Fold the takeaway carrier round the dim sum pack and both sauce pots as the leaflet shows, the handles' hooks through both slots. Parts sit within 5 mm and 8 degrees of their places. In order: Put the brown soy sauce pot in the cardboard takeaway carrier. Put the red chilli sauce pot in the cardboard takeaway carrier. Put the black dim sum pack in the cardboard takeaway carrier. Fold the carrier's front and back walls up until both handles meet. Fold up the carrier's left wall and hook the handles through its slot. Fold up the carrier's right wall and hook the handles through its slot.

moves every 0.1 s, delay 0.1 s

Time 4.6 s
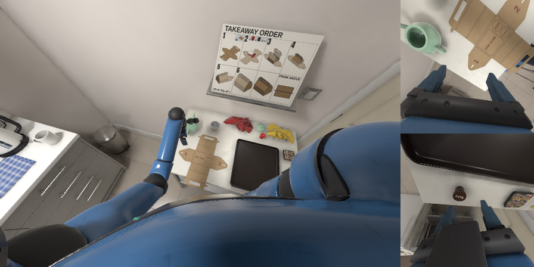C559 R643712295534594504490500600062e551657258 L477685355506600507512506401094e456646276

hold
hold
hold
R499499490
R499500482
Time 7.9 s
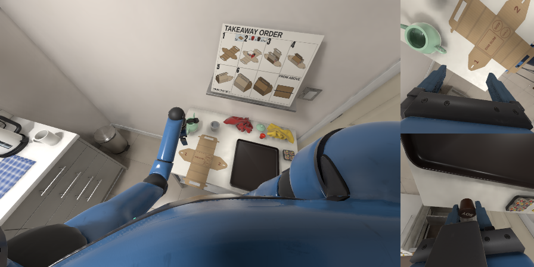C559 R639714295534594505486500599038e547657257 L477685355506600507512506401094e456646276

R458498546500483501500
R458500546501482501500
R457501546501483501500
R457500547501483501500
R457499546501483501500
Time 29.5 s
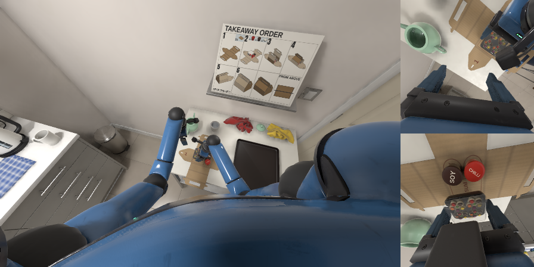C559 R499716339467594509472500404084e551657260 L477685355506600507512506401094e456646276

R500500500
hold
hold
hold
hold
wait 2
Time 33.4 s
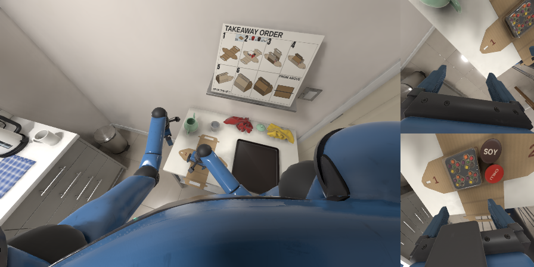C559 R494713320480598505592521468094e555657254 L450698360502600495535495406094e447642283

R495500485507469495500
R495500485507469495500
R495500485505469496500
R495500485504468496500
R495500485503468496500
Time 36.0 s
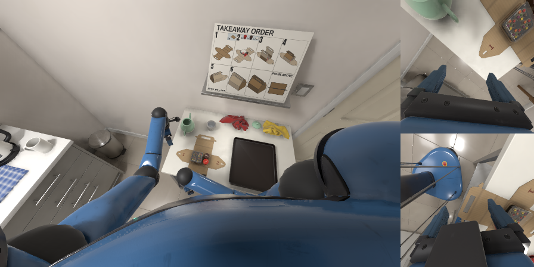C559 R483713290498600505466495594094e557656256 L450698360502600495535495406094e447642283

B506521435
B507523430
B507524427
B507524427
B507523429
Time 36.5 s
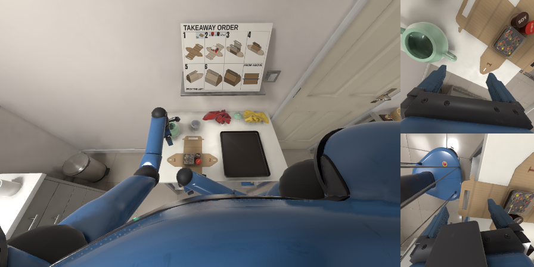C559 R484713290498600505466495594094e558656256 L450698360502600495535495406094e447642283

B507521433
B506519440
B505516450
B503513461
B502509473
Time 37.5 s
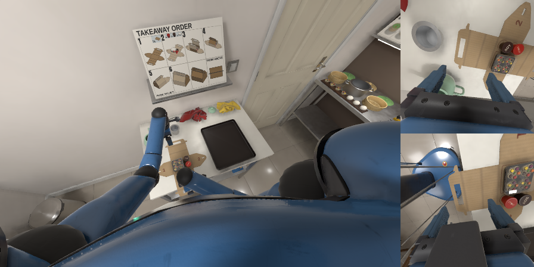C559 R484713290498600505466495594094e558656256 L450698360502600495535495406094e447642283

hold
R502516501500502500500 L503522502500501500500
R505529501500503500500 L507545503500502500500
R504521501500502500500 L509552504500502500500
L509546504501502500500
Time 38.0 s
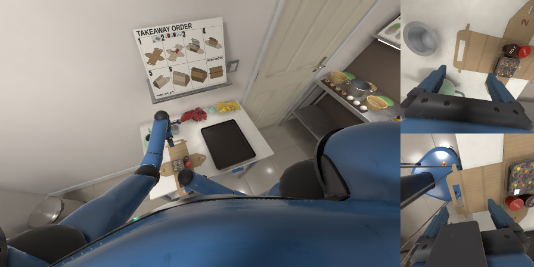C559 R485719291499600505468495595094e559656255 L451708361502600495533494406094e448642284

L506528503
L502510501
hold
L500500499500500500500
hold
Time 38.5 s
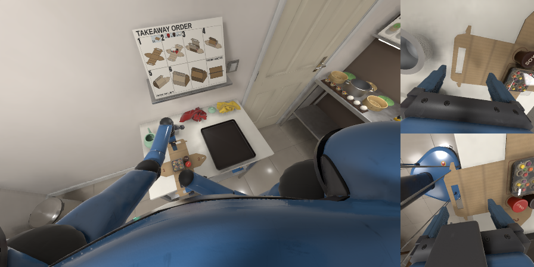C559 R485721291499600505468495595094e559656255 L454721362502600495532495405094e449639288

hold
L500500500
hold
R498504499501500501500 L501503500
R495511498503500501500 L504509501
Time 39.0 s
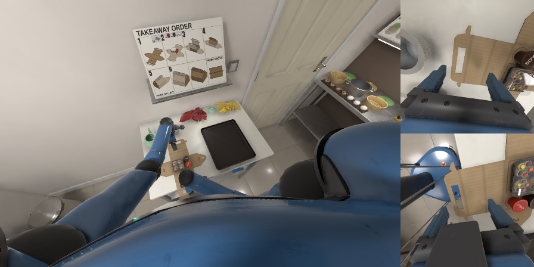C559 R485721291499600505468495595094e559656255 L454721362502600495532495405094e449639288

R494516498505500501500 L507513502
R493517498506500502500 L508514503
R494515498504500502500 L506514503
R497512499 L503512502
R499508501 L501508499
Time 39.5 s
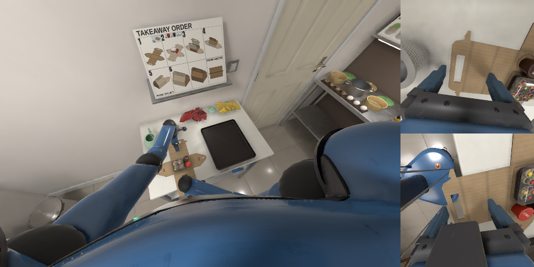C559 R482729290496599513469487594094e558656256 L457728363502600495532495405094e451633295

R499503502 L501503497
R499500503 L501502496
R499500503 L502502495
R499500503 L502501494
R499499503 L502501493
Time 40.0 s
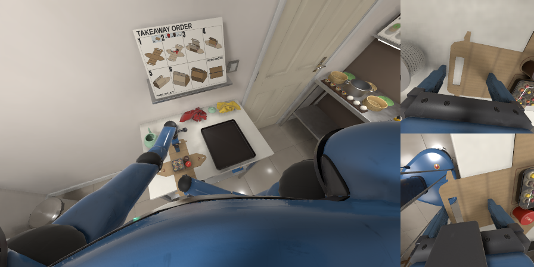C559 R481731291496599513469487594094e557657256 L457730363501600496532496405094e451634294

R500497503 L502499494
R500493502 L501495495
R498488503 L501490494
R497485504 L501487493
R498488501 L501491496
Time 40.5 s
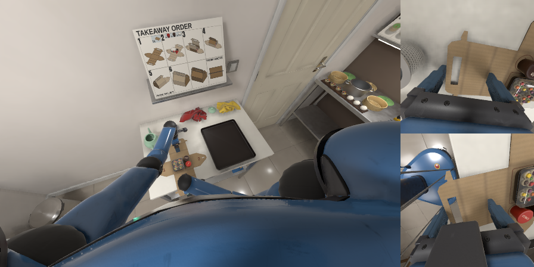C559 R481729292496599512469487594094e557657256 L458727361501600497532496405094e451637290

R501497495 L499500502
R508504495 L492505504
R517507501501500500500 L482506501
R523508505 L477508494499500500500
R524508506501500501500 L476508492
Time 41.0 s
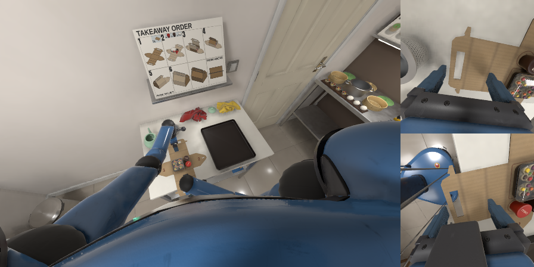C559 R485728291496599513469486594094e561656255 L454727362502600495532495405094e449636291

R518507505 L482506494
R509504503501500500500 L492503496
R502502502 L498502497499500500500
R499501503 L501501497
R498500505 L502501495
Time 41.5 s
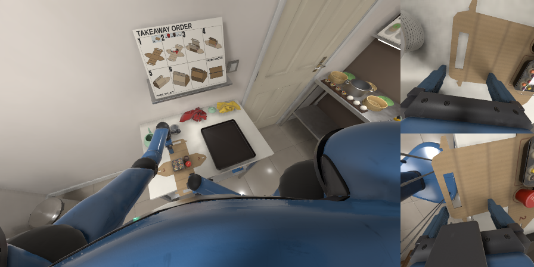C559 R492731294495599514469485594094e566655252 L446730359502600494532494405094e446637290

R498499505 L502501494
R498497503 L502499494500500500500
R499494502498500499500 L501495495
R498489503 L502491496500500500500
R497486504498500500500 L502489495
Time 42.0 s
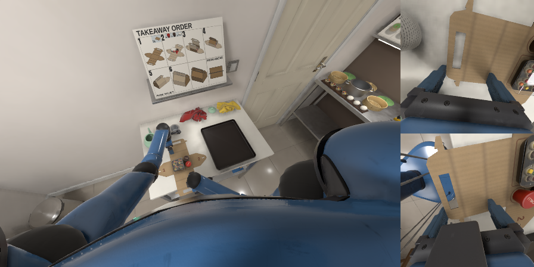C559 R492730295496599512468487594094e564656252 L447728358501600495532495405094e446640286

R497484505 L502487494498500499500
R497482506501500501500 L503485493496501498500
R496481507503501501500 L504485491494501498500
R496482508503501501500 L504485490494500498500
R495481509503500503500 L505483490494500496500
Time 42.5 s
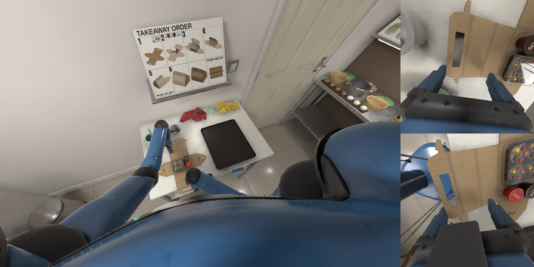C559 R492721297497599511468489594094e563656252 L447720356502600493532493406094e446643282

R494479511504499507500 L506481488493500492500
R493479512504499511500 L507481487493499488500
R493480512504498514500 L508482486495498485500
R492482513502497516500 L508483485498497484500
R492484514499497517500 L508485485500496484500
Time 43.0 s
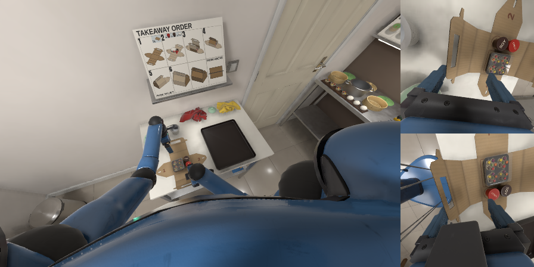C559 R489710302481597516469479592094e566655248 L450710350519597484531479407094e444644280

R492487514497496516500 L508487485502496484500
R491489514496496516500 L509488485504496483500
R492492512497497512500 L508492488503497487500
R496496506 L504496494501499494500
R499499502500500501500
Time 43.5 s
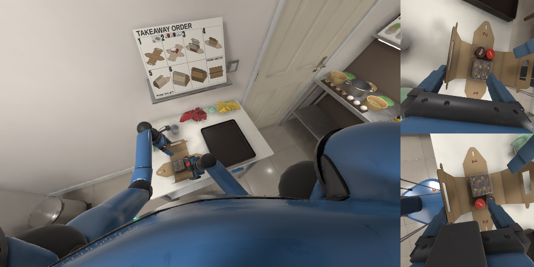C559 R484703310454588509469475592094e564655244 L455703343546588491531475408094e441649269

hold
R501500500500500500460 L500500501500500500460
R501500499500500500460 L500500500500500500460
R500500499500500500460 L500499500500500500460
hold
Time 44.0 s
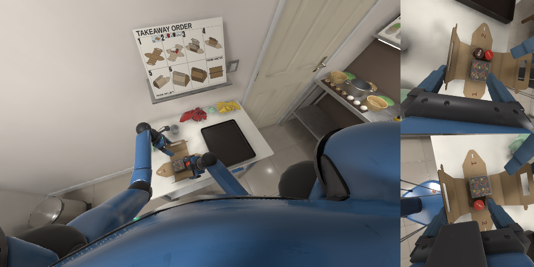C559 R484703310453588508469475592094e563655244 L455703343547588491531474408094e440649269

R499500501501500500460
R500501501501500500460 L500500499500500500460
R500500500500500501460 L500500499500500500460
R500500500500500501473 L500500500500500500462
hold
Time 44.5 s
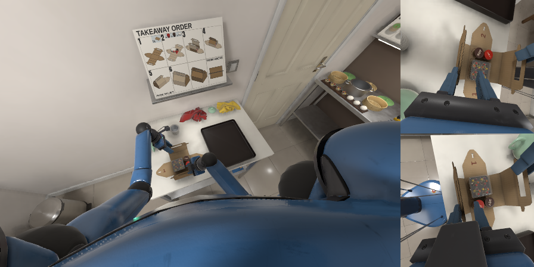C559 R484703310452588509469474592024e564655244 L455703342547588491531474408036e440650269

hold
hold
hold
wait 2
R500500500500500500540 L498503505498499499538
R500500500500500500540 L495505511496499499500
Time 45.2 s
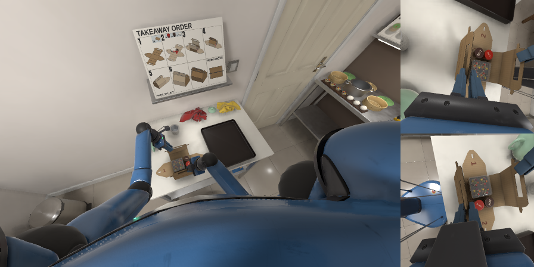C559 R484703310452587509469474591012e564655244 L455703343547588491531474409012e440650269

R499500500500500500540 L493506513496499499500
R499500501500500500540 L493507513497499499500
R500500501500500500540 L495508513497499499500
R500500500500500500534 L495508512497500499500
L495508512498500499500
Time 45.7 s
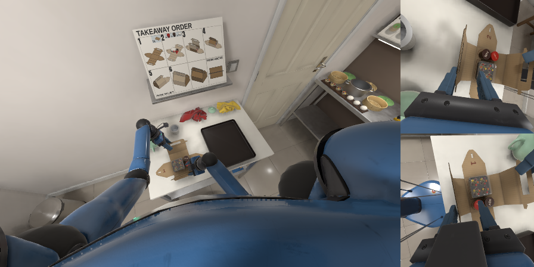C559 R484703310452587509469474592057e564655244 L452707350550585486532467411051e438644280

L496509512498500499500
L497510511498500499500
L497509509498500500500
L498505505
L499501502
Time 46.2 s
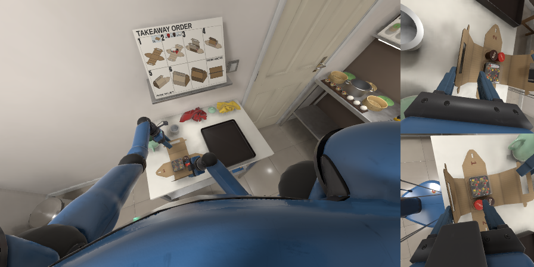C559 R484703310452588509469474591070e564655244 L449712356551584482531462413050e434634293

hold
hold
L500500499
hold
hold
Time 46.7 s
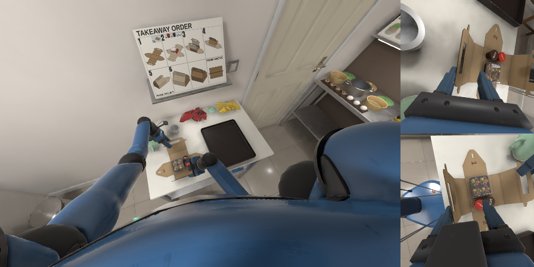C559 R484703310452587509469474591070e564655244 L449713356551584482531463413051e434633294

L498501502501499500500
L496503504
L497506503501499500500
L498507501
L499505500
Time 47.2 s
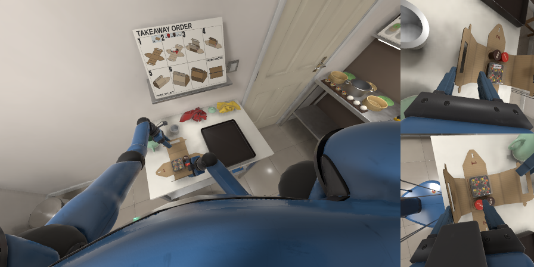C559 R484703310452587509469474591070e564655244 L448715357551584484532464413050e433632295

L500501500
hold
L500500500500500501476
hold
hold
hold
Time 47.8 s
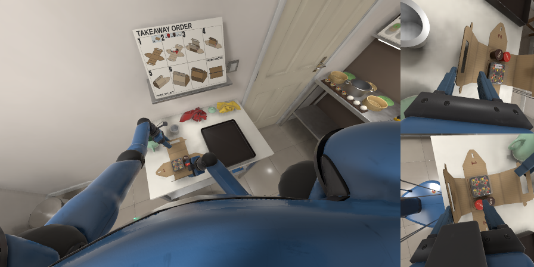C559 R484703310452587509469474591070e564655244 L448716357551585484533464413043e433631296

L501500499
hold
L501499499500500499488
L502495496499500499500
L503491493498500499494
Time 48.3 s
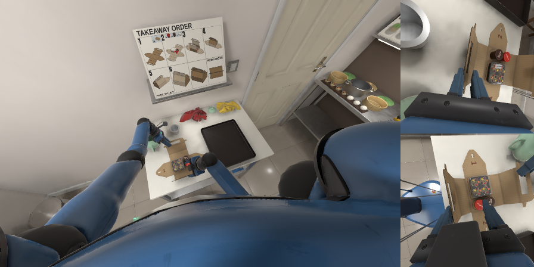C559 R484703310452587509469474591070e564655244 L448715357551585484533464413015e433631295

L503490492
L503491492500500500492
L502494495
L501497498
hold
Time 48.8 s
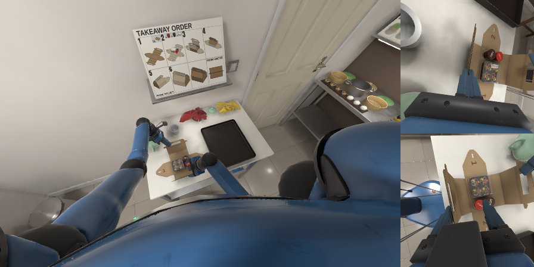C559 R484703310452587509469474591070e564655244 L449711354551584483532463413002e435637289

R500500500500500500475 L501498499
L502494494501500501500
R500500500500501500460 L504490488503500501500
R500499499500501500460 L506488484504500501500
R500499499500500500460 L507488483505500502500
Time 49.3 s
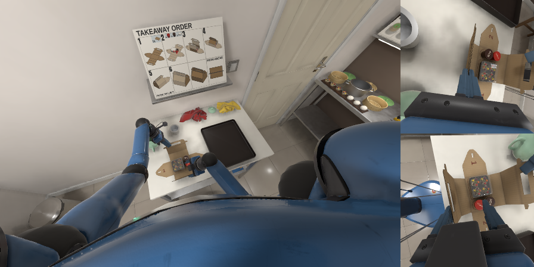C559 R484703310452588509469474592070e564655243 L450708351551585485533465412002e436642282

R500500500500500500460 L506490484505500502500
R500500500500500500470 L505491485504500501500
L504495491
L502499497500501500500
hold
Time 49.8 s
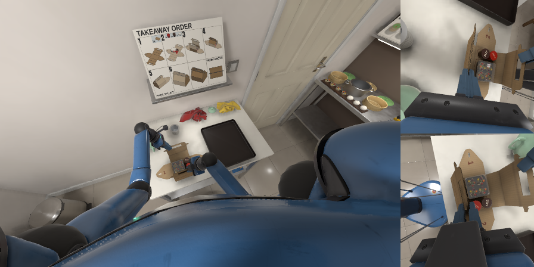C559 R484703310453588508469475592013e564655244 L453703344548587493534474410002e440649269

hold
hold
L500499499
R500500500500500500496
R500500500496498499504
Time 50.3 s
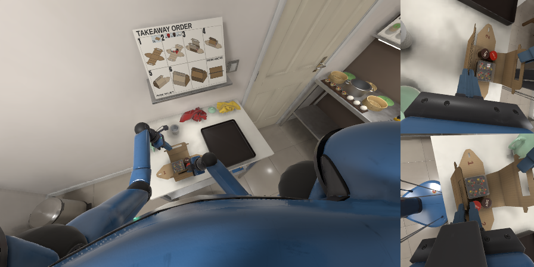C559 R484703310453588508469475592013e564655244 L453703343548587493534474409002e440649269

R500500500492496497490
hold
hold
R500500501500500500505
hold
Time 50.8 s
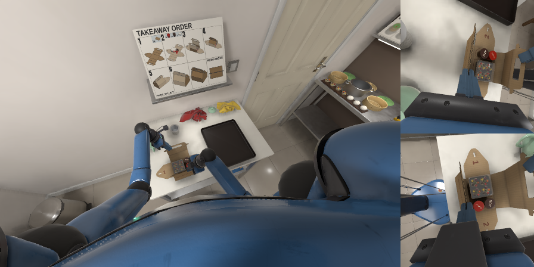C559 R484703309455589500465483592002e560656247 L453703343548587493534474409002e440649269

hold
R499499501 L501499498501500500500
R498496505498500499500 L503498493504500502500
R497493509496500499500 L505496487508500503500
R496491510496500498500 L506495484510500504500
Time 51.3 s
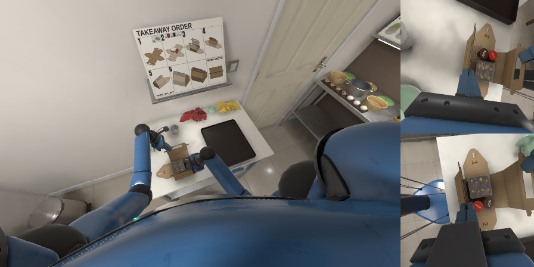C559 R484702311456590497465486593006e559656249 L454702341546589498535480408002e440651266

R496491510495500498500 L506494483510500503500
R494495513495500498500 L507497482507500502500
R493499517495500498500 L507500482505501502500
R493500518495500498500 L507501483505501502500
R494502517496500499500 L506502484504500501500
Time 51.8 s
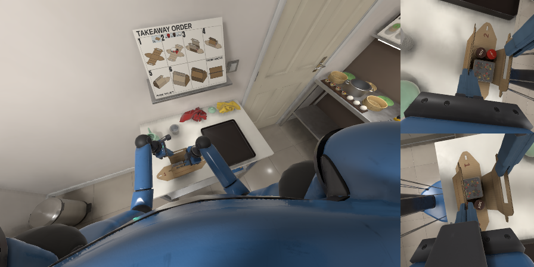C559 R481700319459591488465497594006e551657260 L457701332540591512535497406002e444656248

R497505507498500499490 L503506493502500501500
R502507495500500500500 L499510503
R505506487504500502500 L496507512495500498500
R507503482507500503500 L494502517492500497500
R507501481509500503500 L493500519491500497500
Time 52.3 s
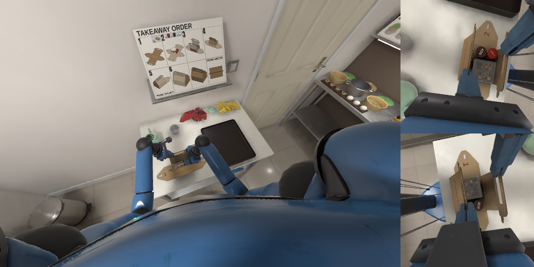C559 R481702318459591488465496594005e549657262 L457703333541590512535496407002e445656245

R507500482508500503506 L494499518492500497500
R504500488505500502500 L496499511495500498500
R501500496502500501540
R500500499501500500540
R500500499500500500540 L500499500
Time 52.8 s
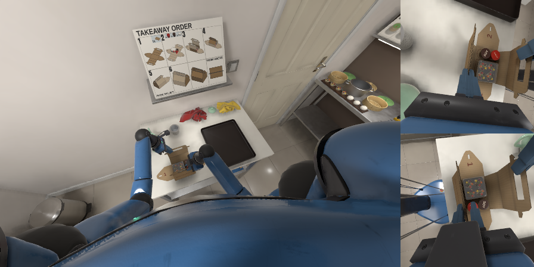C559 R483702312456590497465486593025e557656251 L455703339544590503535486407002e442653258

R500500499500500500540
R500500500500500500540
R500500500500500500533
hold
hold
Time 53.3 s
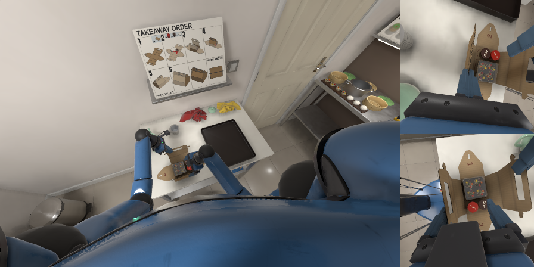C559 R483702312456590497465486593094e557656251 L455703339544590503535486407002e442653258

R501499501501500501500
R501496508506500502500
R501493516510500504500
R501492519512500504500
R500493519512500504500 L500500499
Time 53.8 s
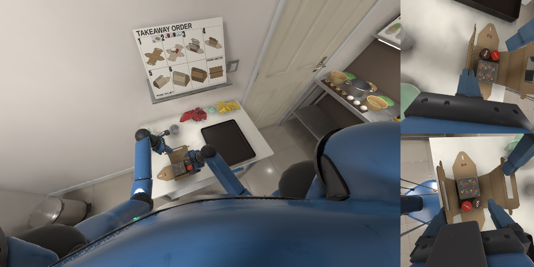C559 R484700317452588506466475591094e558656249 L455703339544590503535486407002e442653258

R498495517508500503500 L502500495502500501500
R496498515 L504500490505500502500
R495500513 L505501487506501502500
R495500512 L504501487505501502500
R495499513 L504502487505500502500
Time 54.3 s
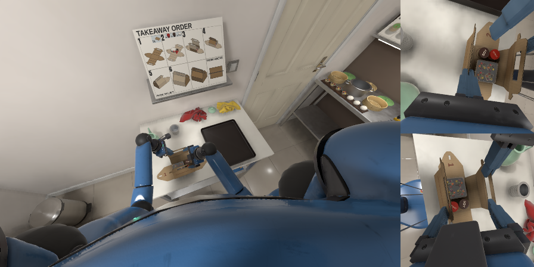C559 R482698325450585514467466588094e556656251 L456703335542590510535494407002e444655251

R496500512499500499500 L505502488505500502500
R498505507491500497500 L503501492
R499510502483500494500
R499512501480500492500 L500501500
R500511501480500492500
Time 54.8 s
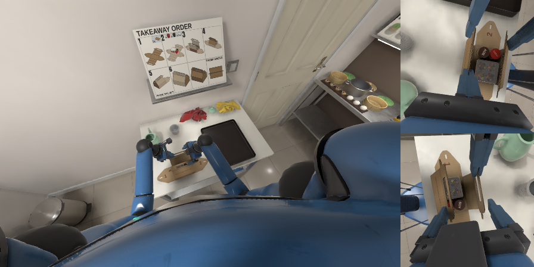C559 R480701330455589499465484592094e550657261 L457703331540591515536500407002e445656243

R500506500488500495500
R500501500496500498500
hold
hold
hold
